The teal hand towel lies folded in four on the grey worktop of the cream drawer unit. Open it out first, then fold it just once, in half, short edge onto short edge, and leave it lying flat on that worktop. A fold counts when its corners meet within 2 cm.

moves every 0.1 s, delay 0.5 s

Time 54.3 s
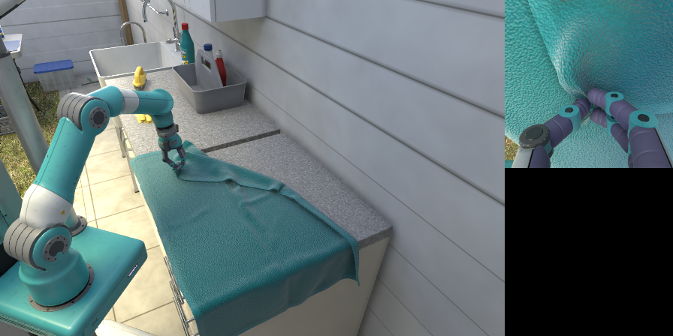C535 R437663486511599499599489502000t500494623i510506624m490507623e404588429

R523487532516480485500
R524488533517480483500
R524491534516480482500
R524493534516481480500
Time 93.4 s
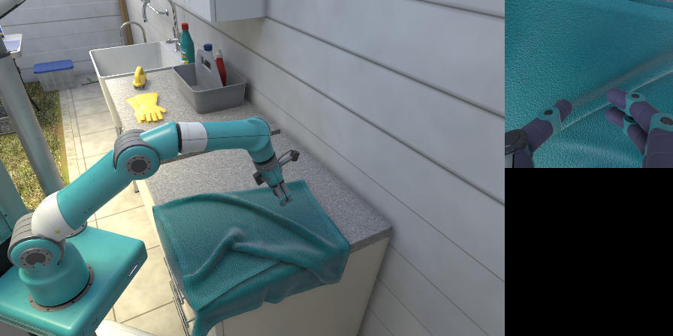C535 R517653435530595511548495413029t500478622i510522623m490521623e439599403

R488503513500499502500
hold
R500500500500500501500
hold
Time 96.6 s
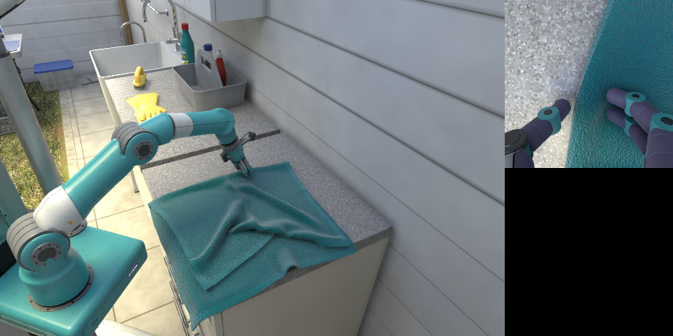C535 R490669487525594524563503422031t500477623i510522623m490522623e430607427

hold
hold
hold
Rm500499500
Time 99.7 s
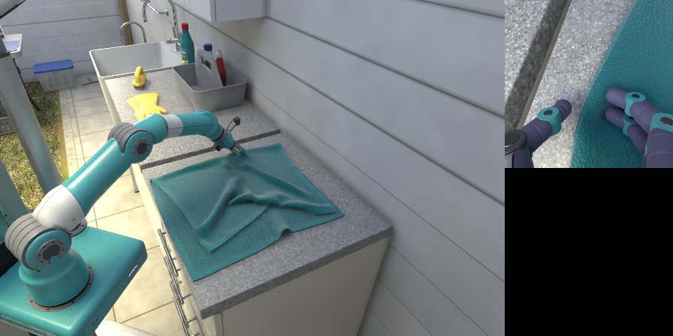C535 R484668517539576552572510432030t500478622i510522623m490521623e423612436

R494495437471472506500
R494497436473470508500
R494498435476469511500
R493499434479469512500
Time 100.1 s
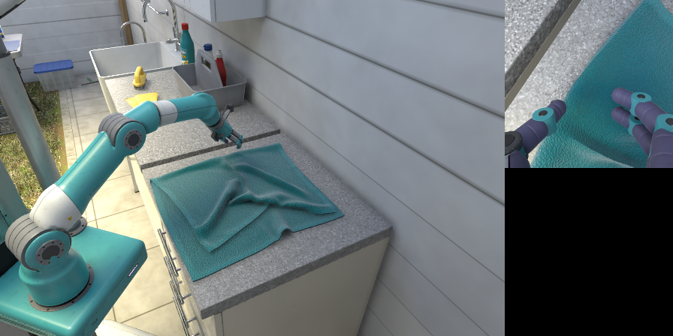C535 R481654506533584542588489454039t500473622i510527623m490526623e422603431

R493500434485469509500
R493501434492468505500
R493502433498468502500
R493504433501468500500
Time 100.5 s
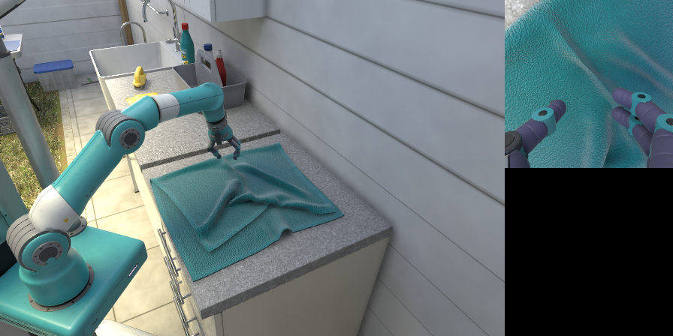C535 R479651479514598516599486500039t500473622i510527623m490526623e424598425

R494506433503468498500
R494508433505469496500
R494509433506469495500
R495510436505470495500
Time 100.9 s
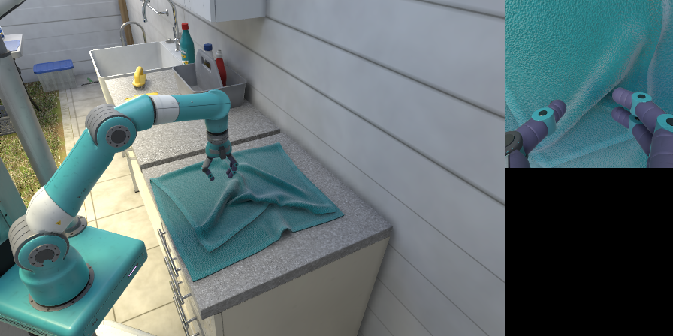C535 R476652452501600502589499545039t500473622i510527623m490526623e424590414

R496509448503475495500
R497507462502482496500
R499504479501490498500
hold
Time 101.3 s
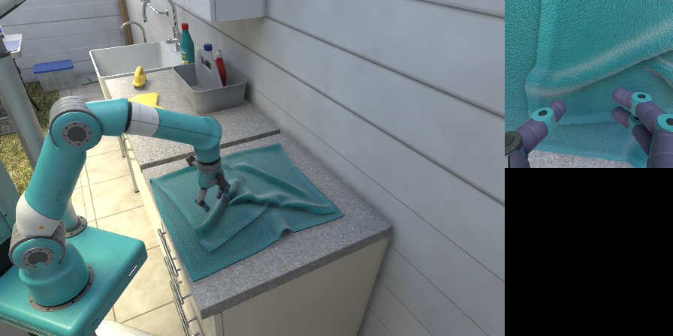C535 R474654425503600509561491579039t500473622i510527623m490526623e416578397

hold
hold
R499507500
R499515501
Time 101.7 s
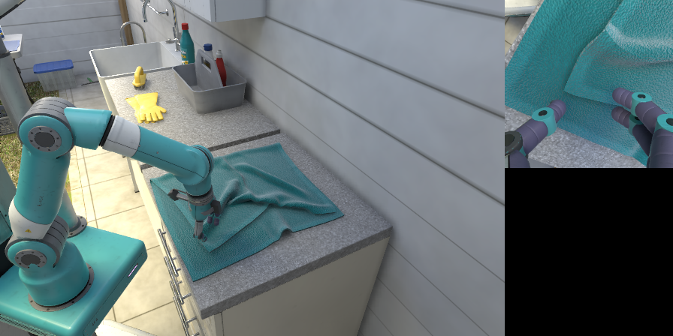C535 R472657405505599516531483593039t500473622i510527623m490526623e411574387

R499520501
R499521501
R500518503
R502513506
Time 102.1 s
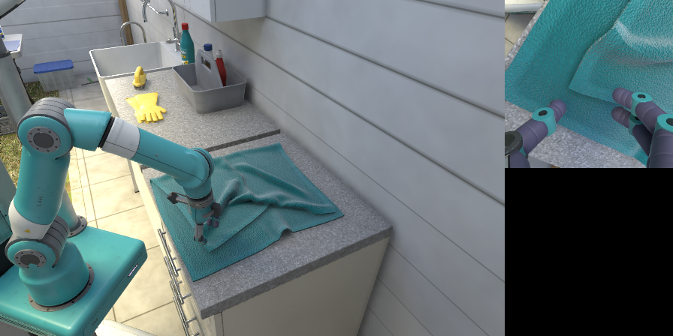C535 R472658404505599516530484594039t500473622i510527623m490526623e411574386

R503507509
R504502512
R504500511
R503500509
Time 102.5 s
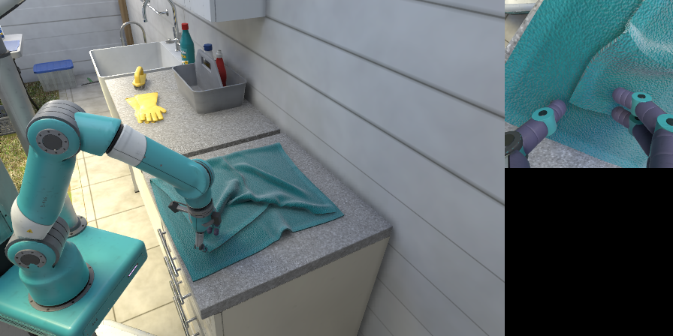C535 R472666405505599515530484594039t500473622i510527623m490526623e414575387

hold
hold
hold
Rt500504500i500495500m500495500
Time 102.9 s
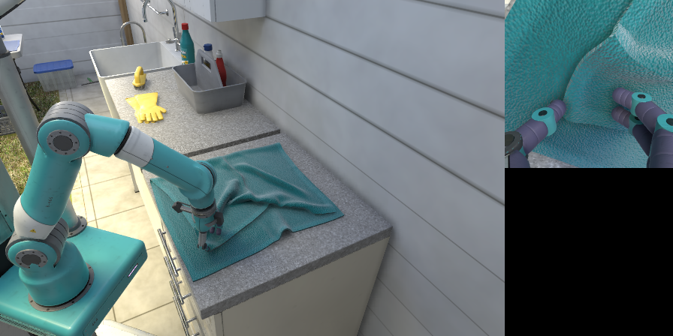C535 R473669409505599515530484594039t500473622i510527623m490526623e417576389

hold
Rt500504500i500495500m500495500
Rt500504500i500495500m500495500
Rt500504500i500495500m500495500
Rt500504500i500495500m500495500
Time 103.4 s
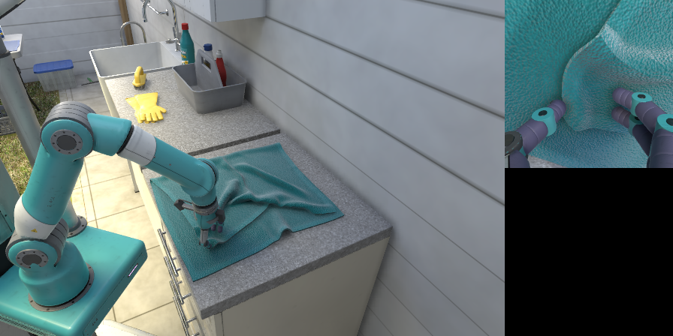C535 R474669411505599515530484594039t500473622i510527623m490526623e417577390

Rt500504500i500495500m500495500
Rt500504500i500495500m500495500
Rt500504500i500495500m500495500
Rt500504500i500495500m500495500
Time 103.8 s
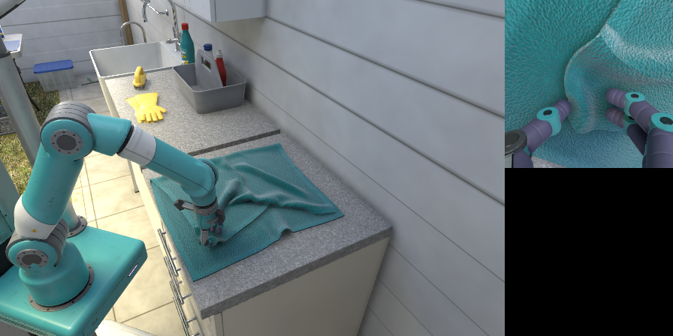C535 R474669411505599515530484594028t500478622i510520623m490520623e417577390

Rt500504500i500495500m500495500
Rt500504500i500495500m500495500
Rt500504500i500495500m500495500
Rt500504500i500494500m500495500
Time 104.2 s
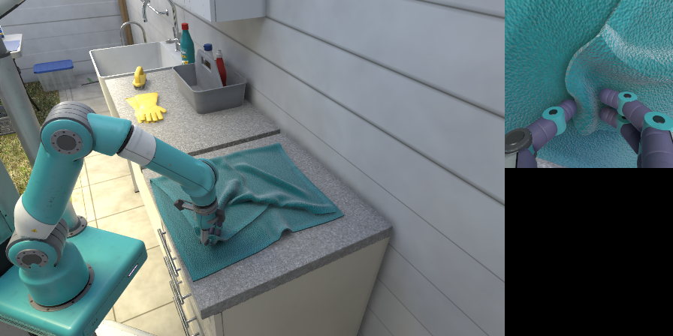C535 R474669411505599515530484594018t500483622i510515623m490515623e417577390

Rt500504500i500494500m500494500
Rt500505500i500494499m500494499
Rt500506500i500493499m500493499
Rt500503499i500496499m500496499
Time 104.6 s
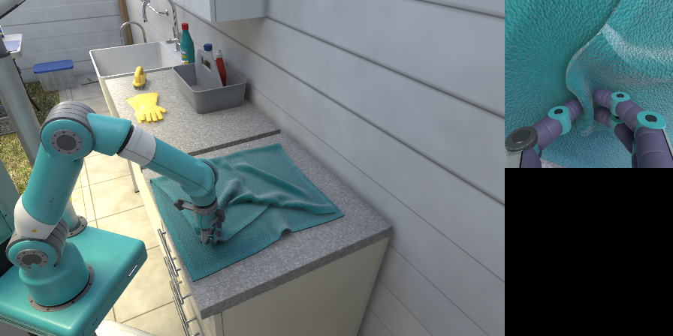C535 R474669411505599515530484594008t500487622i510509623m490509623e417577390

Rt500514493i500487494m500487494
Rt500525485i500479488m500478488
Rt500532479i500474484m500473484
hold
Rt500530480
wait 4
R500492499498500500500
R499483498496500501500
R496473497494500502500
R495467496492500503500
R493464493491500503500
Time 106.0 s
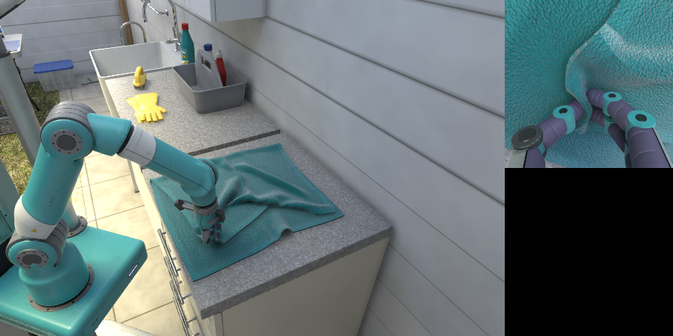C535 R474669411505599515530484594001t500490623i510504624m490505624e417577390

R490465490492500503500
R485468485
R482472482
R479476479
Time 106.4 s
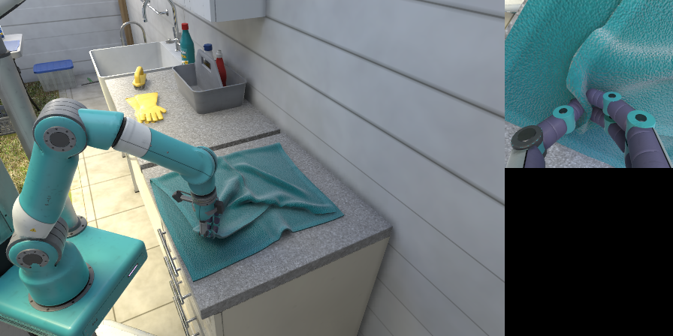C535 R473660410503600509530490595001t500490623i510504624m490505624e414575390

R478479479
R482483482
R487487487
R493493494
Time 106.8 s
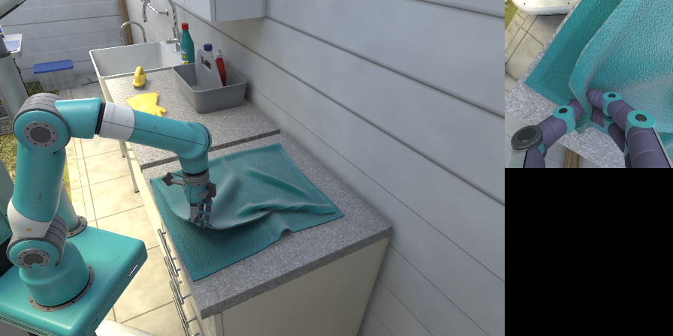C535 R468646405501600500531499595000t500490623i510504624m490505624e407572389

R498498498
hold
hold
R500500500499500500500
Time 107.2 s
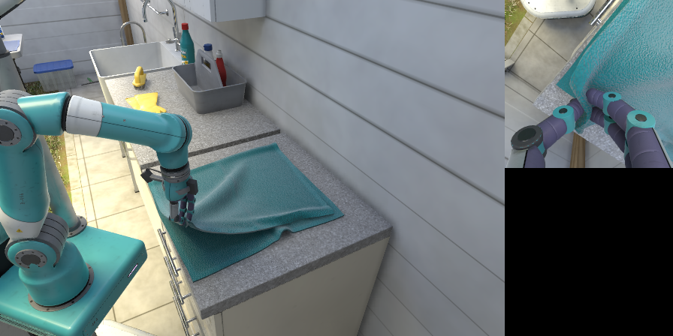C535 R460638396501600501531499595000t500490623i510504624m490505624e397569385

hold
hold
R502507496
R504516491
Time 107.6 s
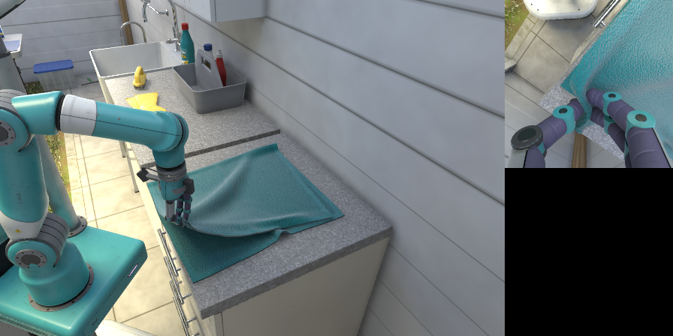C535 R459637396500600500531500595000t500490623i510504624m490505624e395569384

R508525485
R510532482
R510534482
R509533485
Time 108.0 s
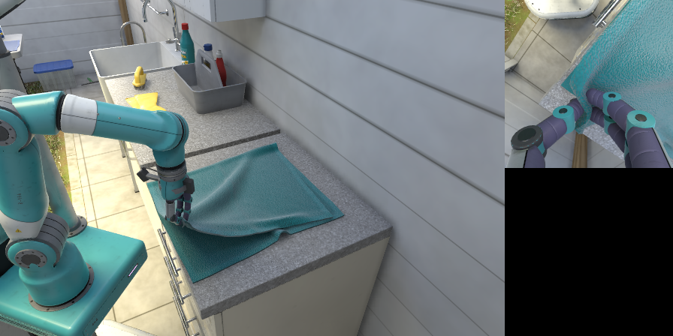C535 R459637395500600499531500595000t500490623i510504624m490505624e395569384

R507528489
R505524492
R504522493
R504522494
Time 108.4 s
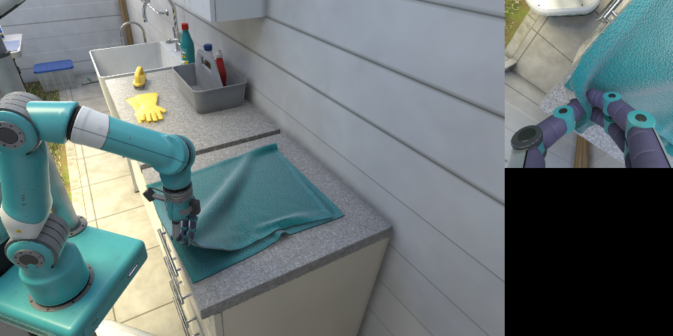C535 R462649389500600500531500595000t500490623i510504624m490505624e399570384

R503518496
R502513498
R501506499
R500502499
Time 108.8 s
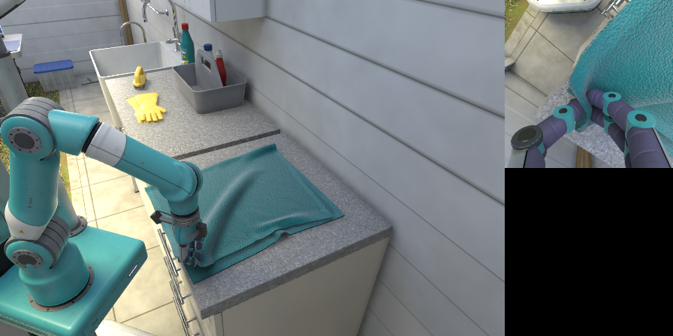C535 R465660385500600500531500595000t500490623i510504624m490505624e407572383

hold
hold
hold
hold
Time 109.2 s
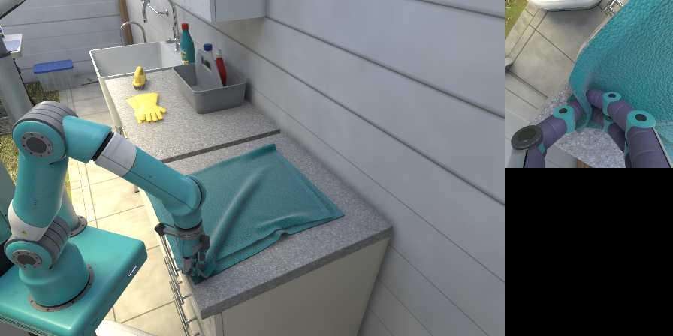C535 R466667384500600500531500595000t500490623i510504624m490505624e411574382

R500500502
R500499504
R499499507
R499499509
R499500508
R499500505m500475485
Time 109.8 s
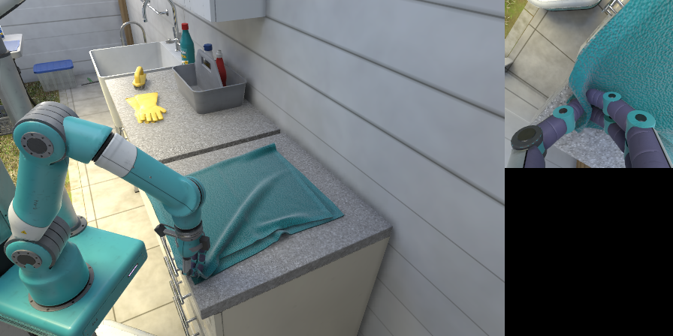C535 R466667383500600500531500595000t500490623i510504624m490505624e412574382

R500500503t500519488i500487492m500486491
R500500501t500497498i500510499m500509499
R500500500t500480500i500524500m500524500
Rt500476500i500525500m500527500
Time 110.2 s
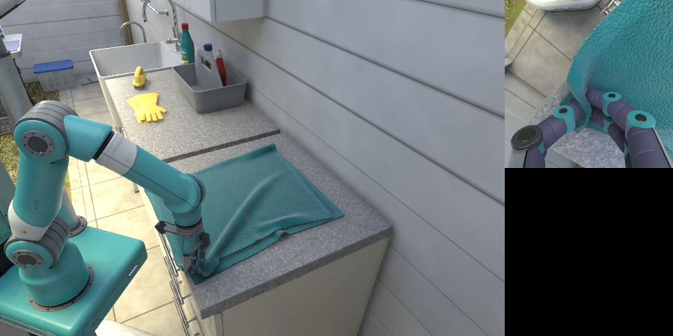C535 R466667386500600499530500595000t500490623i510504624m490505624e411574383

Ri500522499
Rt500492499i500511499m500510499
Rt500498500
R500498500500501500500
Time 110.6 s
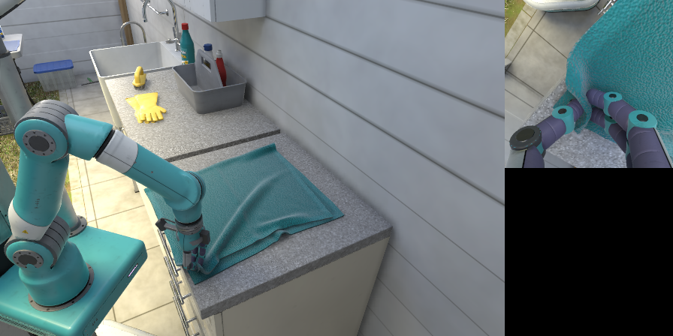C535 R466667388500600499530500595002t500489622i510506623m490506623e411574384

R500488499500508500500
R502475499501517500500
R514467504501528500500
R528465511500537500500
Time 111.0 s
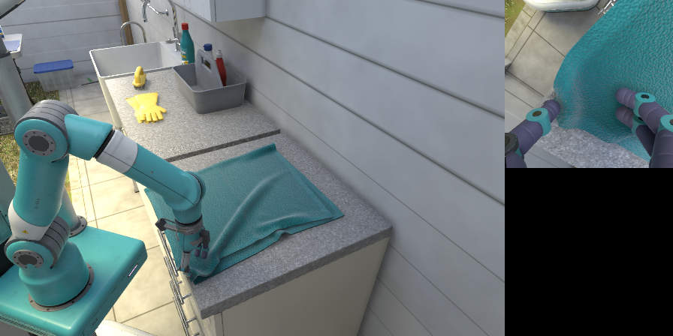C535 R466667388500600499530500595050t500467622i510531623m490531623e411574384

R542475520500541501500
R550487526501541501500
R554494529501541500500
R555496530500541499500
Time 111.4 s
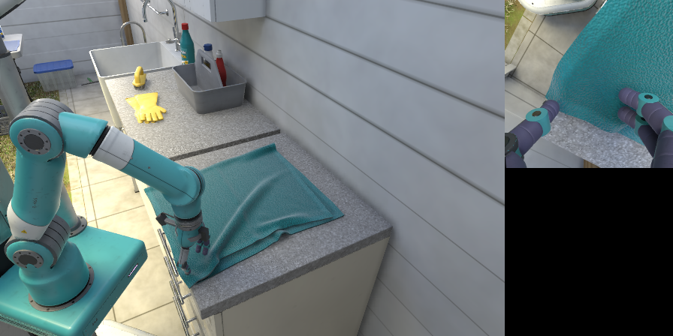C535 R466662387500600500542500591051t500467622i510532623m490532623e409573384

R554498531501541498500
R554501531503540495500
R551503529507539487500
R548505527510538480500
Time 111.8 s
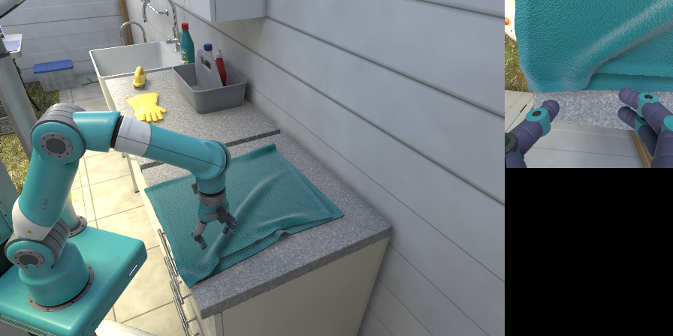C535 R481651395499600500584500555051t500467622i510532623m490532623e419577386

R547506527514537478500
R548509528517536479500
R549511528521535480500
R547511528524533480500
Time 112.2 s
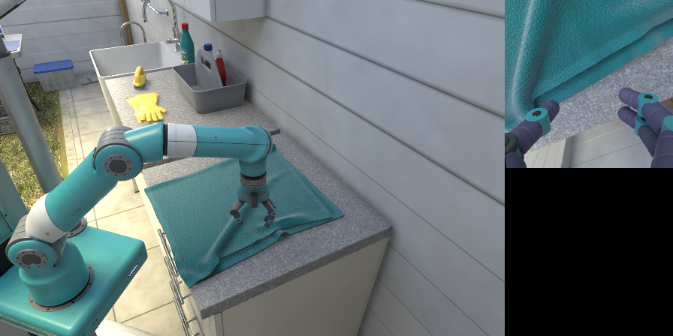C535 R504650408502600502600498499051t500467622i510532623m490532623e438594393

R546511527528531480500
R544511525529528481500
R536510521526521484500
R525507516520514487500
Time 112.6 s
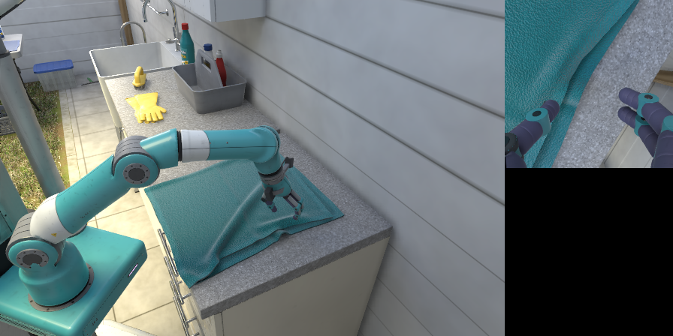C535 R524652419532594510581478446051t500467622i510532623m490532623e442600397

R514504508511508492500
hold
hold
hold
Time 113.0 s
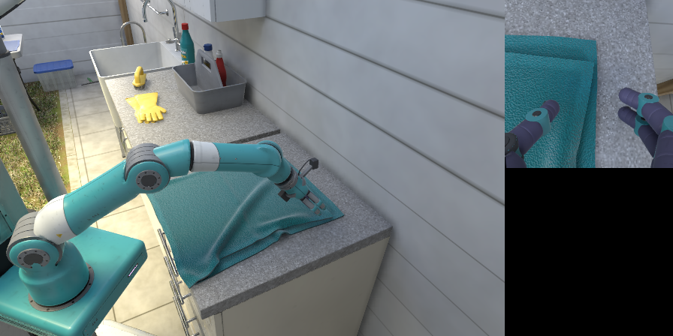C535 R543656430562576521543489410051t500467622i510532623m490532623e445607400

R501508502500499499500
R502515503
R502520503
R501520503
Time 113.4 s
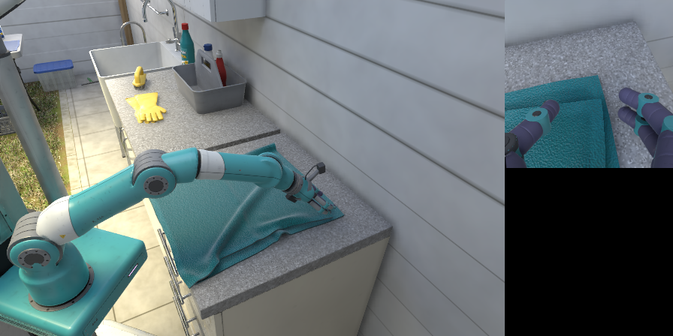C535 R550658435573564524530502405051t500467622i510532623m490532623e447611402

R499517505501500500500
R498511507501499501500
R497505508501499501500
R498501508
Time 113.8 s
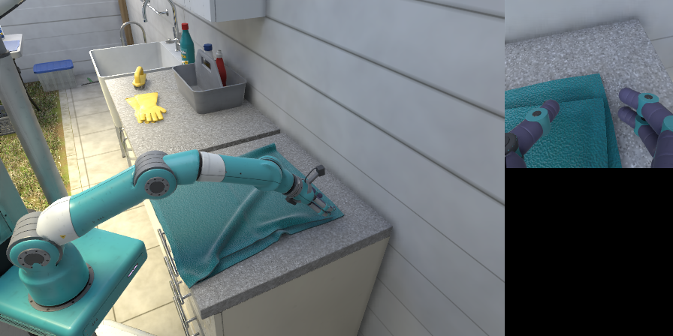C535 R551661435573563525531502405051t500467622i510532623m490532623e447612402

R499500505
Rm500499500
hold
Rt500504500i500496500m500496500
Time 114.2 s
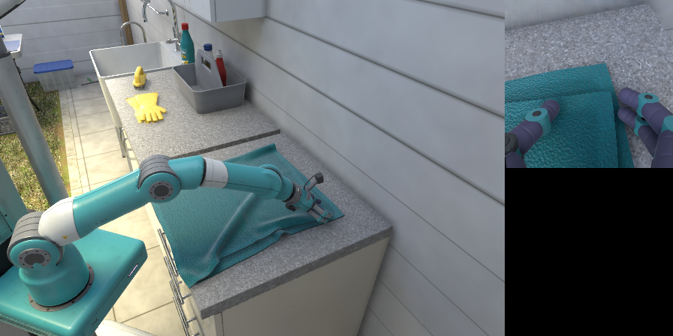C535 R550668438573563526531503405051t500467622i510532623m490532623e449615403

Rt500505500i500495500m500495500
R500499500t500505500m500495500
Rt500505500i500495500m500495500
Rt500505500i500496500m500495500
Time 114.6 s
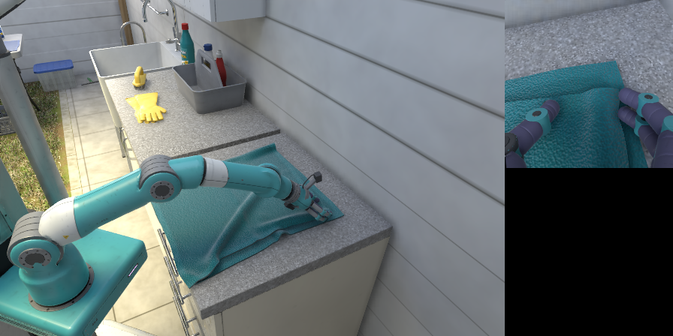C535 R550668440573563527532504405051t500467622i510532623m490532623e448616404

Rt500505500i500496500m500495500
Rt500505500i500496500m500495500
Rt500505500i500496500m500495500
Rt500505500i500496500m500495500
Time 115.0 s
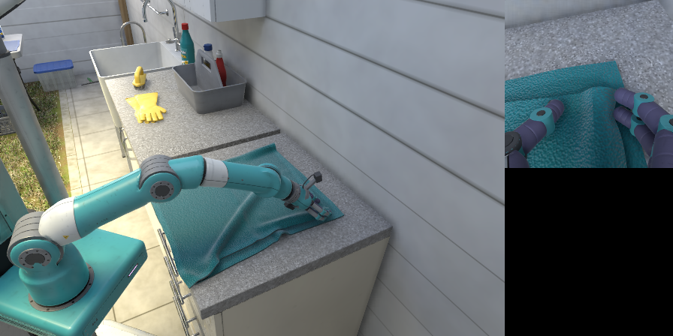C535 R550668440573563527532504405042t500472622i510528623m490528623e448616404

Rt500505500i500496500m500495500
Rt500505500i500496500m500495500
Rt500505500i500496500m500495500
Rt500505500i500496500m500495500
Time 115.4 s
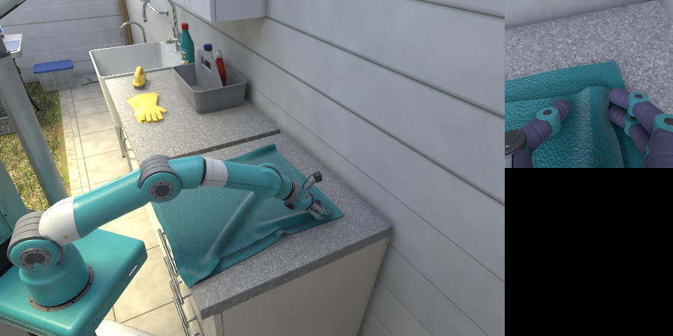C535 R550668440573563527532504405031t500477622i510523623m490522623e448616404

Rt500505500i500496500m500495500
Rt500505500i500496500m500495500
Rt500505500i500496501m500495500
Rt500505500i500496501m500495500
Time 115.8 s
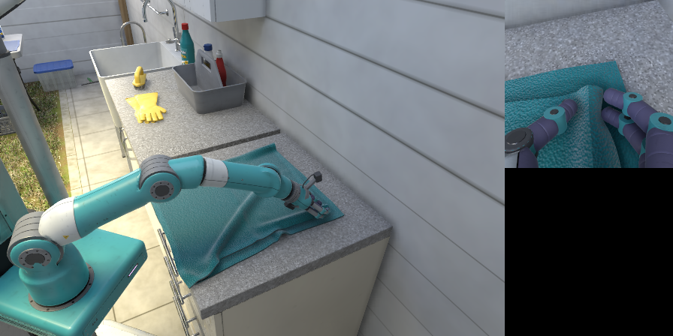C535 R550668440573563527532504405020t500483622i510519623m490516623e448616404

Rt500505500i500495500m500494500
Rt500505500i500494500m500494500
Rt500506499i500494499m500493499
Rt500502499i500494500m500492499
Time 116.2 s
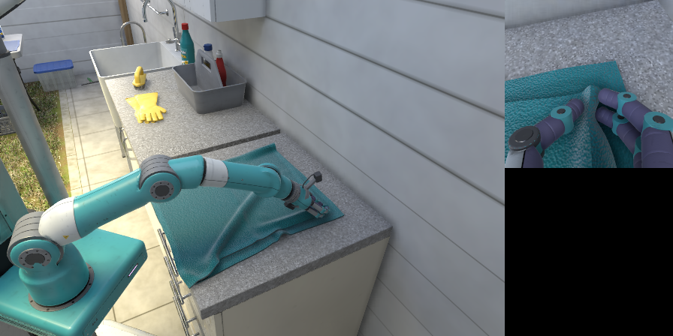C535 R550668440573563527532504405009t500489622i510514623m490511623e448616404

Ri500493499m500495498
Ri500493499
Ri500492499
Ri500492498
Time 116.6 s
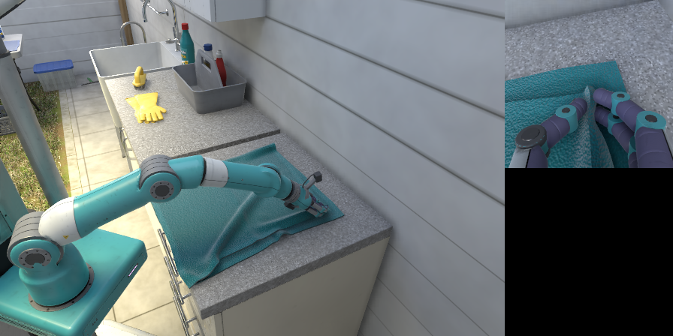C535 R550668440573563527532504405003t500492624i510510624m490509625e448616404

Rt500510495i500492496m500491496
Rt500521489i500485492m500483492
Rt500530481i500478486m500475486
Rt500531479i500476485m500474485
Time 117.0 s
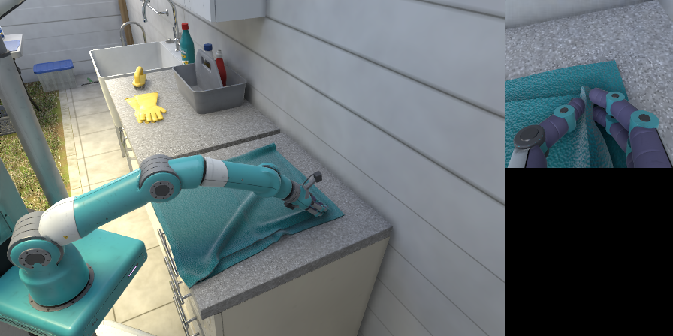C535 R550668440573563527532504405003t500490624i510507625m490507625e448616404

hold
hold
hold
R500493501501500499500
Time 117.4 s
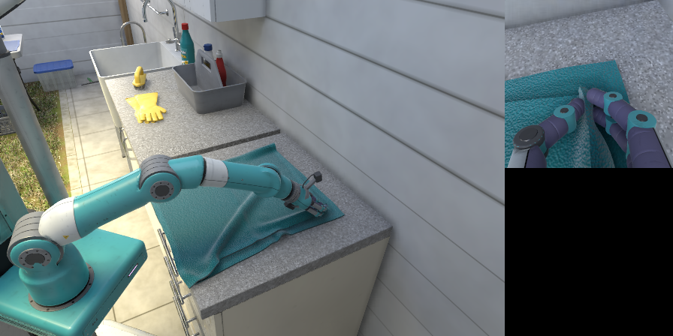C535 R550668440573563527532504405000t500491623i510505624m490506624e448616404

R500484502501500498500
R500474504501500497500
R502468506502500494500
R510472508504500488500
R517483509505500485500
R520501507504500489500
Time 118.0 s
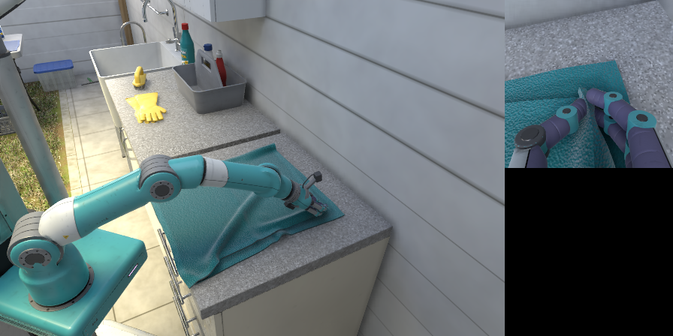C535 R550667440573563527532504405000t500493622i510505624m490505624e448615404

R517514503
R511520499500501499500
R506520497
R503516497
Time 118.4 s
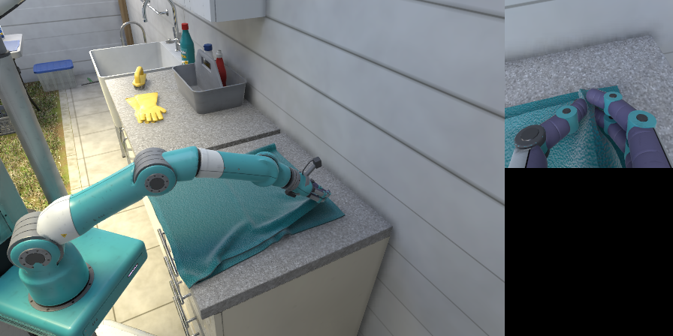C535 R552655442579555529532504405000t500493622i510505624m490505624e446611404

R502512497499500499500
R501507498
hold
hold
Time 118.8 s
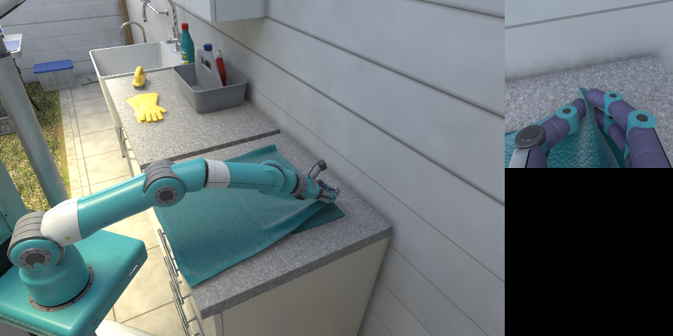C535 R558659444583546530532504405000t500493622i510505624m490504624e450621405

hold
Rt500524484i500481488m500481488
Rt500505495i500499496m500499496
Rt500481500i500521500m500521500
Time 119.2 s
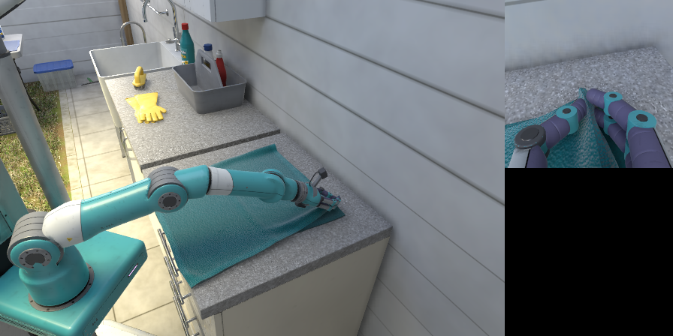C535 R559664443584546529532502405000t500493622i510505624m490504624e451625405

Rt500472501i500524501m500524501
Rt500470501i500528500m500530500
Rt500484500i500516499m500517499
Rt500495499i500508499m500508499
hold
R499497499t500501500
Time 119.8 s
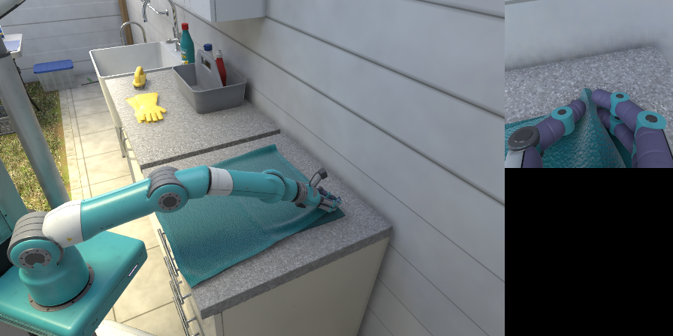C535 R559664443584546529532502405014t500485621i510514623m490514623e451625405

R497491497500500499500
R494485495
R491479493500501501500
R487476491498501505500
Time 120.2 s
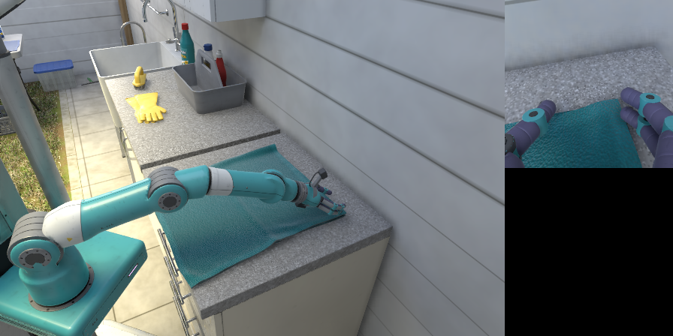C535 R559664443584546529532502405056t500464622i510534623m490534623e451625405

R483476490495500511500
R482480490495500513500
R485485492496500511500
R490491495497500507500
